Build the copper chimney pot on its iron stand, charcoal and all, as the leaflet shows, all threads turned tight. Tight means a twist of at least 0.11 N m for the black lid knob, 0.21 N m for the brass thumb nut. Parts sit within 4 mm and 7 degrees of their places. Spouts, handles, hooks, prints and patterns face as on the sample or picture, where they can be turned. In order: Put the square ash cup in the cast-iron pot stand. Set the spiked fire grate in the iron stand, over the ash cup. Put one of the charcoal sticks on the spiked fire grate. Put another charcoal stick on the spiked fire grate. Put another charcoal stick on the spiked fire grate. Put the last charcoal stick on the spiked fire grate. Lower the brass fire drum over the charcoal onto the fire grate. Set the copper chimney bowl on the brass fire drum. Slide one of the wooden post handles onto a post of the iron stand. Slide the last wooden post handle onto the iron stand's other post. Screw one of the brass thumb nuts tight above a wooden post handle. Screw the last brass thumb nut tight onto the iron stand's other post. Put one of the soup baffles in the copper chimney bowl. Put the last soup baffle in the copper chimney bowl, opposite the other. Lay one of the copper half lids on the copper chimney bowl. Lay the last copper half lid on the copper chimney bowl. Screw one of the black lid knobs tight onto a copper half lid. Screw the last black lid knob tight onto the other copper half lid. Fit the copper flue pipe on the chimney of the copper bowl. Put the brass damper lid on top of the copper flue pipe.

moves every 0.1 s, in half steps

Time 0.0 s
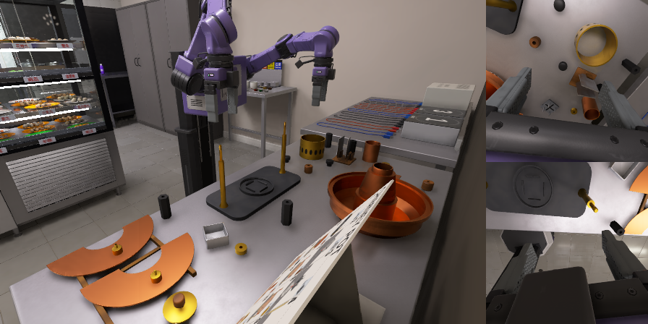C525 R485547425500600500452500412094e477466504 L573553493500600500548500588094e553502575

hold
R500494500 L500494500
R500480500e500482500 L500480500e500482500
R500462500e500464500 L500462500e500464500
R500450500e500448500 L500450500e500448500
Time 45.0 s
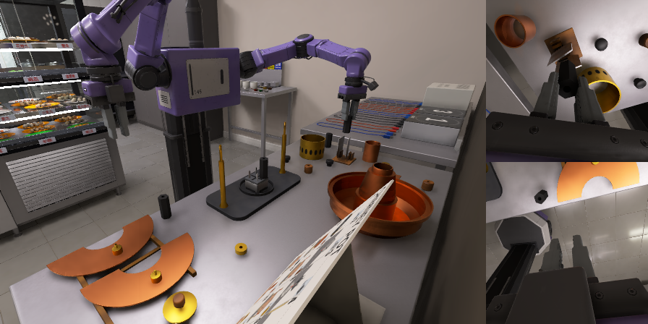C525 R421551398500600499430500429018e439457471 L604570496500600500403500474025e573501574

L392494403500480500500
L391494401498480500500
L391494401498480500500
L391494401498478500500
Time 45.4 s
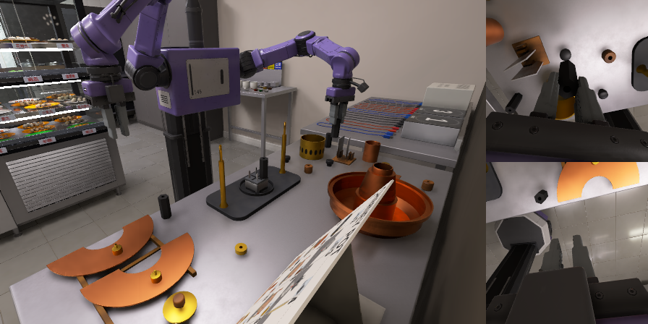C525 R421551398500600499430500429018e439457471 L586569480500600500407500463025e572499563

L391492401498480500500
L392494403500480502500
L392492403500480502500
L390494405500478502500
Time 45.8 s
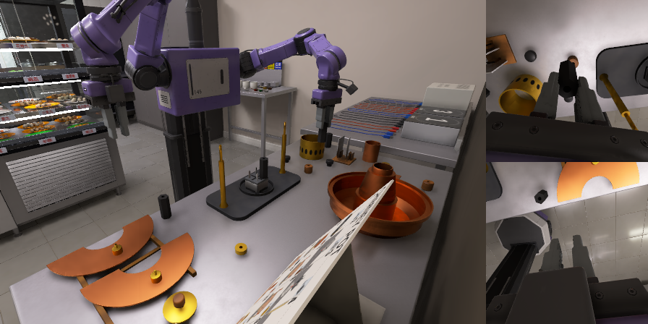C525 R421551398500600499430500429018e439457471 L569568464500600501412500453025e569497548

L386492407498478500500
L381494416498480500500
L374494428498480500500
L367494445498480500500
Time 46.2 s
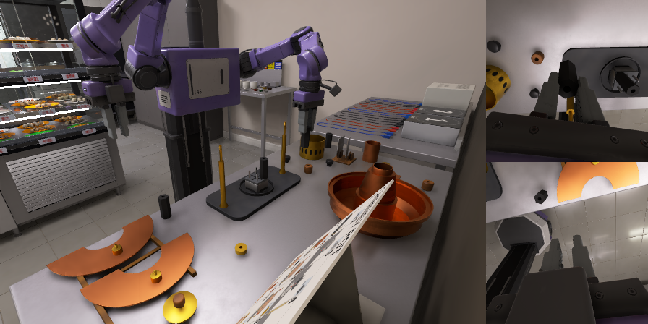C525 R421551398500600499430500429018e439457471 L549567451500600500418500443025e563497534

L362496459500480500500
L359496470500480500500
L356496478500480500500
L356496480500480500500
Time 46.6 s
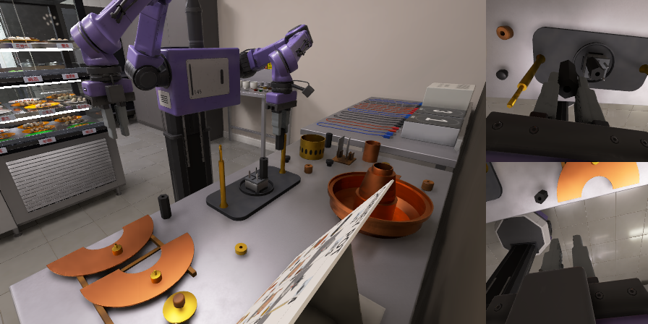C525 R421551398500600499430500429018e439457471 L526567446500600500425500434025e556496524

L370506483498484500500
L397522486500488502500
L433530491500492502500
L466524497
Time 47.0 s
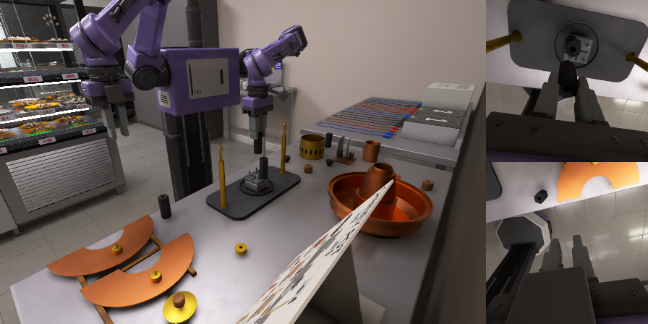C525 R421551398500600499430500429018e439457471 L510570444500600501430500428025e549497516

hold
hold
hold
hold
L500518500498500500500
